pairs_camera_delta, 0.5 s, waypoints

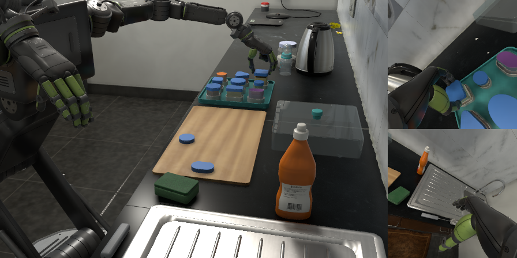R -241 -33 801, 1 90 43, 87 21 -46, 96, tips 15 -12 123, 21 106 124, 4 106 125, -13 107 122, -28 104 102. L 264 -230 1698, 7 88 47, -96 -6 26, 48, tips 15 -17 124, 24 -79 125, 6 -80 125, -10 -43 56, -22 -42 51. Base. Camera 602, -1 -90 -43

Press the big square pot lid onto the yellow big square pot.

R: position x=+0 y=+0 z=+0 thumb thumb_x=+0 thumb_y=+0 thumb_z=+0 | L: position x=+0 y=+13 z=+7 rotation rx=+0.3 ry=+0.4 rz=-0.9 grip=-14 thumb thumb_x=+2 thumb_y=-30 thumb_z=-8 index index_x=-2 index_y=+17 index_z=-3 middle middle_x=+0 middle_y=+15 middle_z=-4 ring ring_x=+0 ring_y=+0 ring_z=+0 little little_x=+0 little_y=+0 little_z=+0 | base forward=+0 left=+0 turn_left=+0.0
